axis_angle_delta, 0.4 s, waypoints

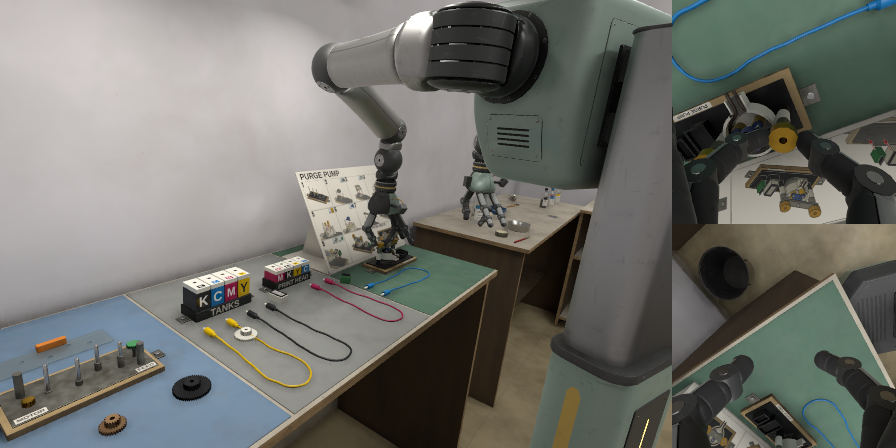R 462 -314 147, 1 0 -100, -98 18 -1, 50, tips 0 -35 145, 23 103 129, 0 33 147, -23 101 131. L 515 5 86, 1 -1 -100, 12 99 -1, 19, tips 0 19 144, 23 -91 139, 0 -18 146, -23 -91 139. Base. Camera -362 702 427, 82 -51 -26, -51 -86 7

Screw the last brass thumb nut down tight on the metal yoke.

right position: 0.0 0.1 0.1; gripper: 5.0; thumb: 0.0 0.0 0.0; index: 0.0 0.0 0.0; middle: 0.0 -0.1 0.0; ring: 0.0 0.1 -0.1
left position: 0.0 0.0 0.0; rotation: 0.01 -0.01 -1.00 48.6; gripper: 0.5; thumb: 0.0 -0.7 -0.2; index: 0.0 0.5 0.3; middle: 0.0 1.2 -0.4; ring: 0.0 0.6 0.4
base: 0.0 0.0 0.0
